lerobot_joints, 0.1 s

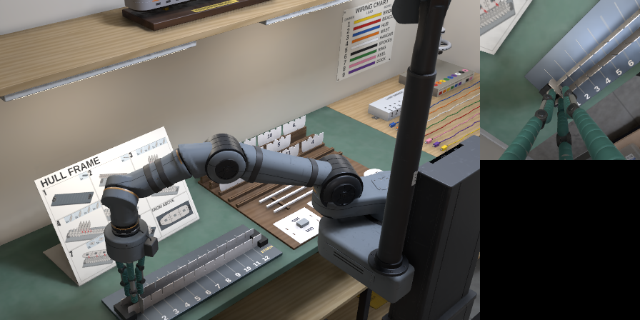R joints -62 1 63 51 -22 79 -141, 373 575 67, 0 -1 -100, 0 -100 1, 18. Torso joints 808. Base. Camera -616 1095 1125, 64 -56 -53, -65 -76 1
{"j1.pos": -62.1, "j2.pos": 0.7, "j3.pos": 63.0, "j4.pos": 50.8, "j5.pos": -22.4, "j6.pos": 78.6, "j7.pos": -141.1, "grip.pos": 14, "t1.pos": 808.1, "forward.pos": 0.0, "left.pos": 0.0, "turn_left.pos": 0.0}

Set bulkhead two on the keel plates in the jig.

{"j1.pos": -61.6, "j2.pos": 0.2, "j3.pos": 60.7, "j4.pos": 50.4, "j5.pos": -23.6, "j6.pos": 81.9, "j7.pos": -142.3, "grip.pos": 14, "t1.pos": 808.1, "forward.pos": 0.0, "left.pos": -0.1, "turn_left.pos": 0.0}
